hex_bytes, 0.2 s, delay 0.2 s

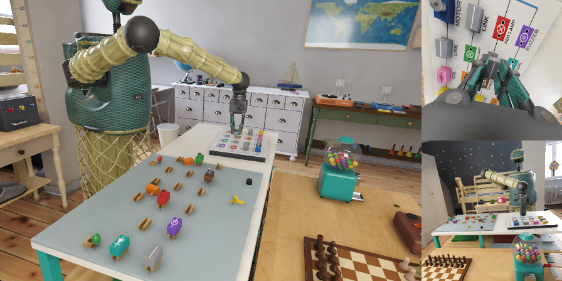R 143 355 1144, 1 100 -1, -97 1 24, 22. Base. Camera 441, 2 34 94, 100 -5 0

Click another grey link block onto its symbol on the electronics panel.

8007EB8657F27E381CFFF800800800
